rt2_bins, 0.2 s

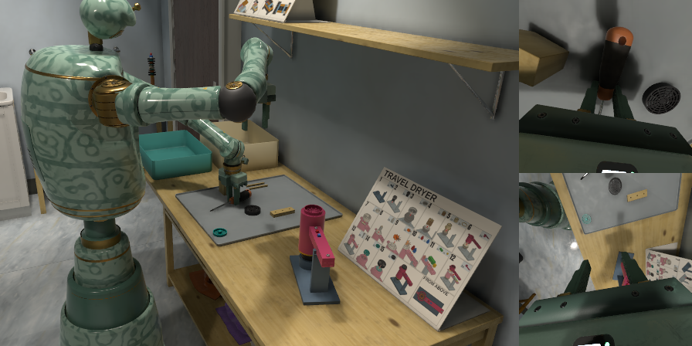R 445 -216 390, 1 0 -100, 100 1 1, 56. L 493 46 17, 4 1 -100, 32 -95 0, 26. Base. Camera -168 -1437 792, 43 82 -38, 89 -45 3

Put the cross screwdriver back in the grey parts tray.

0 128 128 128 128 128 128 124 128 128 128 128 128 128 218 128 128 128
